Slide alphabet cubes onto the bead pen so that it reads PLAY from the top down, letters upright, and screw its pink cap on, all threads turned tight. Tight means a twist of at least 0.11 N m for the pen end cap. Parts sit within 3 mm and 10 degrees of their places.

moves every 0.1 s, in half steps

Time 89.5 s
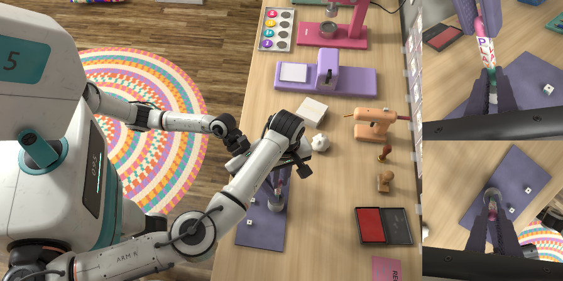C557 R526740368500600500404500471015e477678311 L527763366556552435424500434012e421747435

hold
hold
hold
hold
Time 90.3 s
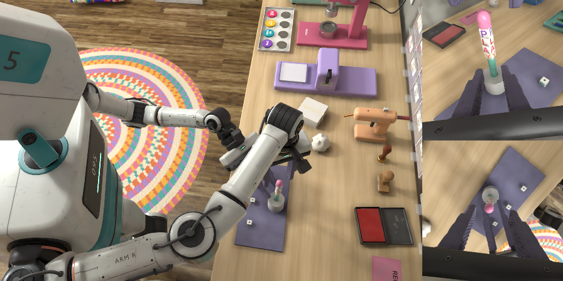C557 R523732366500600500404500472058e478674309 L523761372557552436425500434032e418746439

R437458456500500500522 L453470552500502500531
R424468448 L453458552
R425480453500500500511 L454452551500500500540
R444488463e500494441 L459452546500500500531
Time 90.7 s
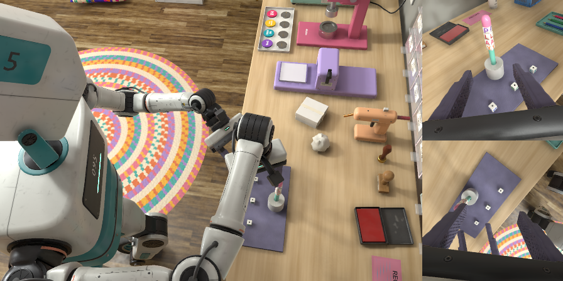C557 R510726357502600500404502472090e480673289 L514753382557552436425500434071e409744449

R463494477e499488467 L466458539499500501519
R485498490499500504500e499490490 L477470528
L486482517500502500500
hold
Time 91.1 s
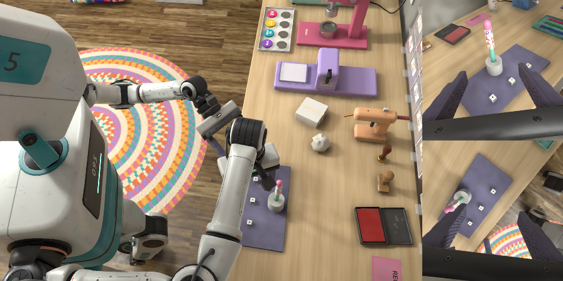C557 R505725354500600500404500472090e480671285 L508745389556552435424500435090e405741455

R499500499
L500500500
hold
hold
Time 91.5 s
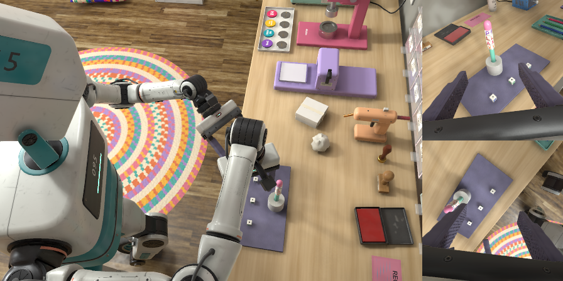C557 R505725354500600500404500472090e480671285 L508745389556552435424500435090e405741455

hold
hold
hold
hold
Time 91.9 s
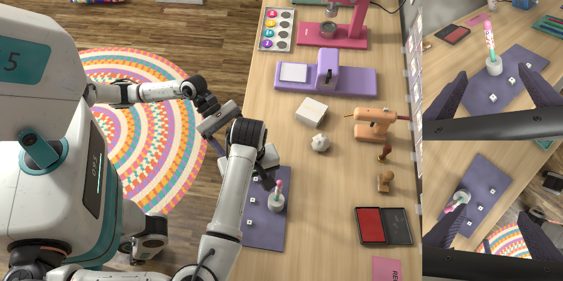C557 R505725354500600500404500472090e480671285 L508745389556552435424500435090e405741455

done
